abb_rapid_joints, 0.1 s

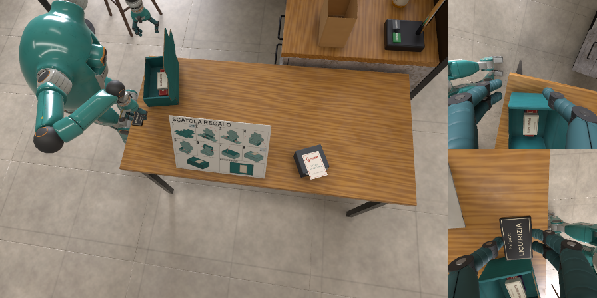R joints 130 99 -108 134 -76 78 65, 347 -303 144, -1 -2 -100, -99 16 1, 43, tips 0 -38 145, 12 22 147, -12 22 146. L joints 122 74 -90 128 -73 79 79, 375 163 165, 0 0 -100, 100 2 0, 66, tips 0 42 146, 12 -41 147, -12 -41 147. Torso joints 438. Base. Camera 848 -910 1364, -8 33 -94, 100 -1 -8
T_ROB_R: MoveAbsJ [129.6,99.4,-108.3,134.0,-76.4,78.1,65.1], vmax, fine, tool0;
T_ROB_R: g_MoveTo 43.0;
T_ROB_R: Set_thumb [0.0,-38.2,145.3];
T_ROB_R: Set_index [11.5,21.6,146.6];
T_ROB_R: Set_middle [-11.5,22.1,146.3];
T_ROB_L: MoveAbsJ [122.2,73.9,-89.6,128.2,-72.7,78.7,78.7], vmax, fine, tool0;
T_ROB_L: g_MoveTo 66.2;
T_ROB_L: Set_thumb [0.0,42.4,146.0];
T_ROB_L: Set_index [11.5,-40.8,146.5];
T_ROB_L: Set_middle [-11.5,-41.0,146.6];
Set_torso [438.0];
Set_base [0.0,0.0,0.0];

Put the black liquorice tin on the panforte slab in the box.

T_ROB_R: MoveAbsJ [131.9,88.4,-109.4,132.6,-74.5,73.9,71.2], vmax, fine, tool0;
T_ROB_R: g_MoveTo 28.0;
T_ROB_R: Set_thumb [0.0,-24.8,143.5];
T_ROB_R: Set_index [11.5,11.3,143.8];
T_ROB_R: Set_middle [-11.5,12.1,143.6];
T_ROB_L: MoveAbsJ [122.1,74.0,-89.6,128.2,-72.7,78.6,78.7], vmax, fine, tool0;
T_ROB_L: g_MoveTo 66.5;
T_ROB_L: Set_thumb [0.0,43.4,145.9];
T_ROB_L: Set_index [11.5,-40.4,146.5];
T_ROB_L: Set_middle [-11.5,-41.3,146.7];
Set_base [-0.1,-0.1,0.0];
